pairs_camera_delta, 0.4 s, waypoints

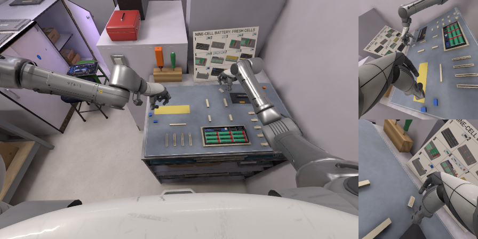R 279 -207 865, 1 56 83, -49 -72 50, 25, tips 15 22 122, 17 79 123, 7 47 80, -11 43 71. L -89 -65 657, 0 55 84, -84 46 -30, 10, tips 17 -32 122, 18 -69 124, 7 -47 80, -11 -43 71. Base. Camera 660, 0 -55 -84

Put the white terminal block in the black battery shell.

R: position x=-7 y=+17 z=+17 rotation rx=-0.1 ry=-0.3 rz=-0.4 grip=+1 thumb thumb_x=+0 thumb_y=+0 thumb_z=+0 index index_x=+0 index_y=+1 index_z=+0 middle middle_x=+0 middle_y=+0 middle_z=+0 ring ring_x=+0 ring_y=+0 ring_z=+0 | L: grip=+1 thumb thumb_x=+0 thumb_y=+0 thumb_z=+0 index index_x=+0 index_y=+0 index_z=+0 middle middle_x=+0 middle_y=+0 middle_z=+0 ring ring_x=+0 ring_y=+0 ring_z=+0
